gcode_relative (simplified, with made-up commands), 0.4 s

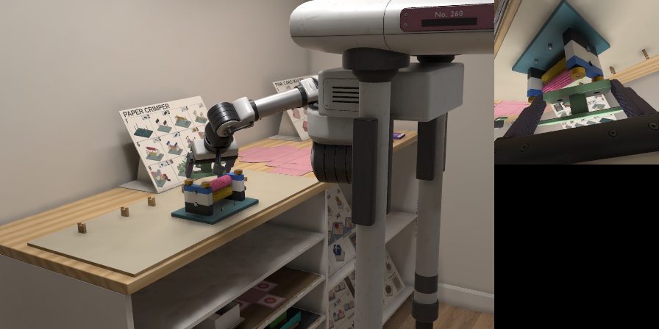R 706 -151 1008, 58 -39 -72, 56 83 0, 99. Base. Camera -246 1005 1381, 56 -79 -23, -82 -57 -4

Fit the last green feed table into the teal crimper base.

G91 G1 X-47.6 Y-52.9 Z-12.4 A-0.1 B-0.4 C25.9 S89.2
